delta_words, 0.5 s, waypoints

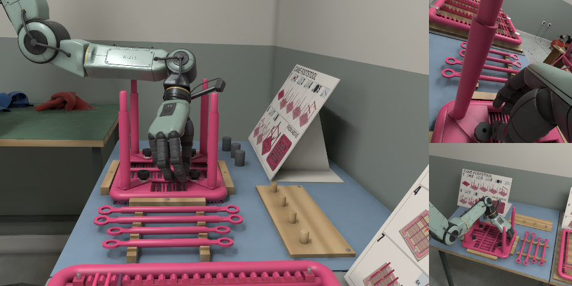R -60 314 889, 20 98 -9, -38 0 -92, 21, tips 16 42 146, 30 82 150, 8 82 150, -13 48 79. Base. Camera 372, 1 27 96, 100 -3 0

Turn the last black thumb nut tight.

R right 18 down 1 away 9 tipaway 0 open 21t504479504i500501500m500500499r500500500 B500500501
